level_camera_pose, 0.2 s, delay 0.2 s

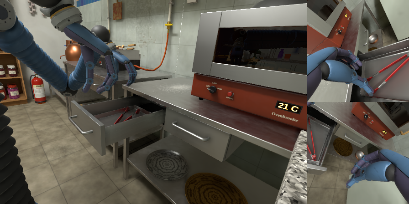R -156 117 410, -8 100 -5, 96 9 28, 20, tips 15 25 144, 23 60 142, 6 60 142, -10 61 137. L -143 178 740, 6 100 -3, -97 6 25, 62, tips 15 -3 143, 23 -80 142, 6 -80 142, -10 -81 137. Camera 977, 2 34 94, 100 -7 0
R461529352492600495596509528020t500500500i500500500m500500500r500500500 L464545435506600497403506525062t500500500i500500500m500500500r500500500

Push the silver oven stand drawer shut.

R442546355489599492586513550020t500499499r500501500 L452537456505600497403506525062i499500500
